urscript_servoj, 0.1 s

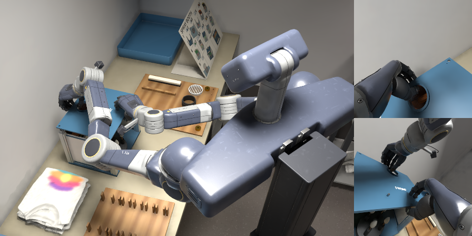R joints -10 56 -68 74 -16 -79 78, 597 120 1028, 53 0 -85, 85 -1 53, 31, tips 16 23 124, 24 70 125, 6 70 126, -10 40 66, -22 39 60. L joints 18 75 -62 44 28 -70 59, 747 245 1026, 10 -4 -99, -83 -55 -6, 17, tips 15 -31 124, 20 -63 125, 4 -63 126, -13 -62 121, -28 -60 109. Torso joints 647. Base. Camera -350 555 2055, 56 -41 -72, -59 -81 0
servoj([-0.1808, 0.9710, -1.1945, 1.2891, -0.2848, -1.3798, 1.3544]) # right
rq_move(172) # right
set_thumb([0.016, 0.023, 0.124]) # right
set_index([0.024, 0.070, 0.125]) # right
set_middle([0.006, 0.070, 0.126]) # right
set_ring([-0.010, 0.040, 0.066]) # right
set_little([-0.022, 0.039, 0.060]) # right
servoj([0.3215, 1.3005, -1.0768, 0.7694, 0.4874, -1.2171, 1.0250]) # left
rq_move(210) # left
set_thumb([0.015, -0.031, 0.124]) # left
set_index([0.020, -0.063, 0.125]) # left
set_middle([0.004, -0.063, 0.126]) # left
set_ring([-0.013, -0.062, 0.121]) # left
set_little([-0.028, -0.060, 0.109]) # left
set_torso([0.647])
set_base([0.000, 0.000, 0.0000])

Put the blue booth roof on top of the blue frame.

servoj([-0.1834, 0.9650, -1.1957, 1.2808, -0.2913, -1.3711, 1.3620]) # right
rq_move(179) # right
set_thumb([0.017, 0.027, 0.124]) # right
set_index([0.024, 0.070, 0.126]) # right
set_little([-0.021, 0.039, 0.060]) # right
servoj([0.3223, 1.2929, -1.0788, 0.7706, 0.4791, -1.2100, 1.0320]) # left
rq_move(249) # left
set_thumb([0.017, -0.046, 0.120]) # left
set_index([0.020, -0.054, 0.123]) # left
set_middle([0.004, -0.058, 0.123]) # left
set_ring([-0.012, -0.059, 0.120]) # left
set_base([0.000, 0.000, -0.0002])
